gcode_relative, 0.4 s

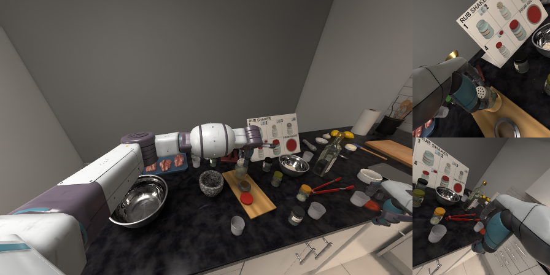R 605 -398 1117, 34 -11 -94, 93 -14 35, 73, tips 21 11 154, 30 105 155, 6 104 155. L 787 54 1034, 0 1 -100, -96 -29 0, 39, tips 22 -27 153, 30 -84 154, 6 -88 155. Base. Camera 135 33 1555, 80 31 -51, 37 -93 0

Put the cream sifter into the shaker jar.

T1 G91 G1 X0.0 Y0.0 Z0.0 A0.0 B0.0 C0.0 S73.4
T2 G91 G1 X-0.1 Y0.0 Z-0.5 A0.0 B0.0 C0.0 S42.2
T2 M100 (thumb) -0.1 8.2 1.2
T2 M100 (index) 0.1 -5.7 0.7
T2 M100 (middle) -0.2 -5.0 1.2
